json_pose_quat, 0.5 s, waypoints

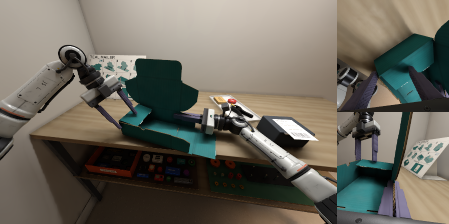R 594 53 58, 16 99 -4, 99 -16 -1, 2. L 502 257 79, 12 -40 -91, 83 -47 31, 78. Base. Head 10 34. Camera 157 15 366, 82 15 -55, 18 -98 0
{"right": {"position": [0.594, 0.053, 0.058], "rotation": [0.450, -0.551, -0.465, -0.527], "gripper": 0.002}, "left": {"position": [0.502, 0.257, 0.079], "rotation": [0.209, 0.855, 0.472, -0.046], "gripper": 0.078}, "base": [0.000, 0.000, 0.000], "head": [0.176, 0.587]}

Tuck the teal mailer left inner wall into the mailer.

{"right": {"position": [0.594, 0.054, 0.057], "rotation": [0.449, -0.551, -0.469, -0.524], "gripper": 0.000}, "left": {"position": [0.524, 0.262, 0.075], "rotation": [0.182, 0.964, 0.189, -0.044], "gripper": 0.065}}
